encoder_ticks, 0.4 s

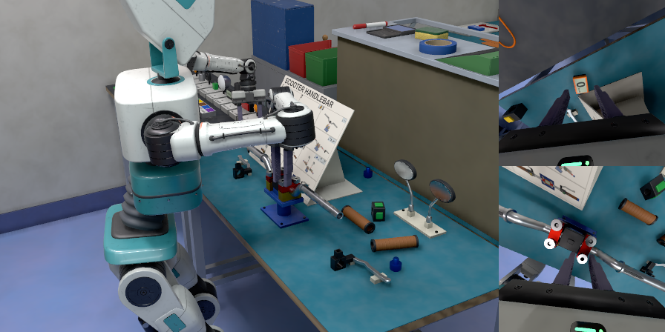R joints 96 14 -95 102 -85 85 -124, 383 2 148, -1 0 -100, 53 -85 0, 34. L joints 96 75 -118 52 -61 81 -122, 395 613 73, -2 -26 -97, 100 -5 -1, 62. Torso joints 338. Base. Camera 40 -1574 930, 14 90 -41, 98 -17 -5
3138,2206,963,3212,1082,3014,637,34,3138,2901,704,2638,1349,2974,665,62,338,0,0,2048

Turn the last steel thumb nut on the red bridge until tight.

3134,2209,966,3218,1075,3015,337,0,3138,2901,704,2637,1349,2973,664,62,339,0,0,2048
